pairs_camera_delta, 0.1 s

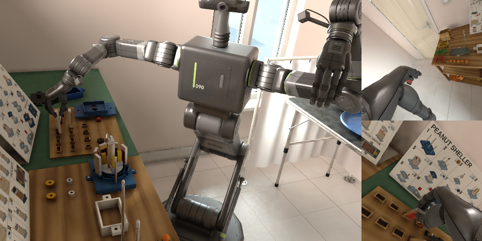R -509 -30 1445, -9 88 47, -93 10 -35, 5, tips 15 36 124, 24 55 126, 6 56 125, -10 42 57, -22 41 51. L 357 -72 916, -8 88 47, 40 -40 82, 96, tips 15 12 123, 21 -106 124, 4 -106 125, -13 -107 122, -28 -104 102. Base. Camera 816, 8 -88 -47

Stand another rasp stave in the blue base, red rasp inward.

R: position x=+41 y=-21 z=-15 rotation rx=+1.1 ry=-11.8 rz=-6.4 grip=-5 thumb thumb_x=+2 thumb_y=+17 thumb_z=-6 index index_x=-2 index_y=-10 index_z=-4 middle middle_x=-1 middle_y=-7 middle_z=-4 ring ring_x=+0 ring_y=+0 ring_z=+0 little little_x=+1 little_y=-1 little_z=+1 | L: position x=+0 y=+0 z=+0 | base forward=+0 left=+0 turn_left=+0.0
